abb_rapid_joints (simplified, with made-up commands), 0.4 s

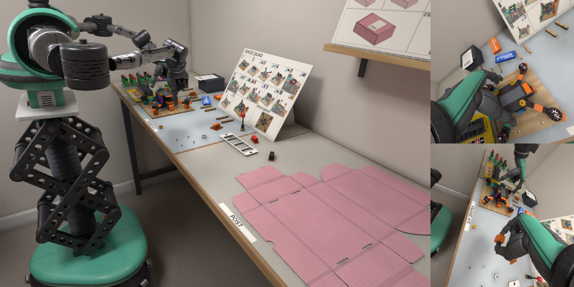R joints 84 82 -84 121 108 -56 -38, 400 -220 141, 1 0 -100, 34 94 0, 13, tips 15 28 124, 15 66 125, 7 45 64, -10 43 57, -21 41 52. L joints 92 43 -95 118 57 -79 84, 450 70 113, -15 -5 -99, -99 -6 15, 96, tips 15 9 124, 24 -103 125, 6 -103 126, -10 -40 66, -21 -39 59. Torso joints 292. Base. Camera 62 -1199 494, 41 79 -47, 89 -46 -1
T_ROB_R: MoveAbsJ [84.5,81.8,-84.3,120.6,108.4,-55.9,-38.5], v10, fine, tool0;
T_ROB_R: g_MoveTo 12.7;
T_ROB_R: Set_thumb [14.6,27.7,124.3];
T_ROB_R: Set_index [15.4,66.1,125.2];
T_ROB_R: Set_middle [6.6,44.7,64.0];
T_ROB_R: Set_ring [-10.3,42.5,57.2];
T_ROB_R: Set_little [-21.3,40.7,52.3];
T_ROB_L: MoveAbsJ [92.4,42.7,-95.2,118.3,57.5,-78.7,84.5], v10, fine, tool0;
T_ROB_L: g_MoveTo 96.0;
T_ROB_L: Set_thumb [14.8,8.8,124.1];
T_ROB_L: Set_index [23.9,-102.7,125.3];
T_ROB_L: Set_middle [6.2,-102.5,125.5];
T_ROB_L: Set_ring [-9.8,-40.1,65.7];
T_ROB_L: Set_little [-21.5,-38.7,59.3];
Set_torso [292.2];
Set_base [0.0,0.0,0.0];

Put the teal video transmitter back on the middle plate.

T_ROB_R: g_MoveTo 0.0;
T_ROB_R: Set_thumb [16.1,36.2,122.6];
T_ROB_R: Set_index [16.3,58.5,123.4];
T_ROB_R: Set_middle [6.6,44.8,64.0];
T_ROB_R: Set_ring [-10.4,42.7,57.2];
T_ROB_R: Set_little [-21.1,40.7,52.2];
T_ROB_L: MoveAbsJ [93.4,42.9,-93.9,118.7,59.4,-80.1,83.7], v40, fine, tool0;
T_ROB_L: Set_index [23.8,-102.8,125.6];
T_ROB_L: Set_middle [6.1,-102.9,124.8];
T_ROB_L: Set_ring [-9.9,-40.1,65.7];
T_ROB_L: Set_little [-21.2,-38.6,59.3];
Set_base [0.0,-0.1,0.0];
